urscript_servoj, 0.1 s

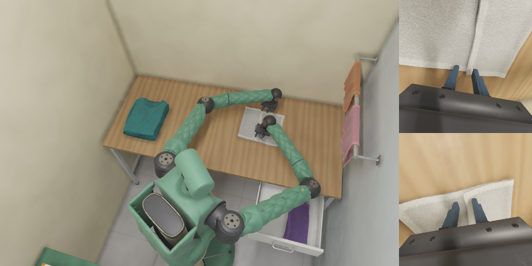R joints 74 19 -84 90 -94 80 -141, 768 116 860, -13 23 -96, -48 84 27, 31. L joints 79 26 -86 62 75 -98 66, 974 230 861, -13 23 -96, -48 83 27, 31. Torso joints 667. Base. Camera -186 -517 2698, 31 44 -84, 72 -69 -10
servoj([1.2905, 0.3400, -1.4640, 1.5673, -1.6374, 1.4039, -2.4692]) # right
rq_move(184) # right
servoj([1.3848, 0.4474, -1.5053, 1.0753, 1.3128, -1.7168, 1.1513]) # left
rq_move(183) # left
set_torso([0.667])
set_base([0.000, 0.000, 0.0000])

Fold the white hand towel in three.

servoj([1.3306, 0.3790, -1.4670, 1.5855, -1.6402, 1.4449, -2.4813]) # right
rq_move(177) # right
servoj([1.4075, 0.4130, -1.4922, 1.0465, 1.3447, -1.6905, 1.1542]) # left
rq_move(176) # left
set_torso([0.668])
set_base([0.000, 0.000, 0.0006])
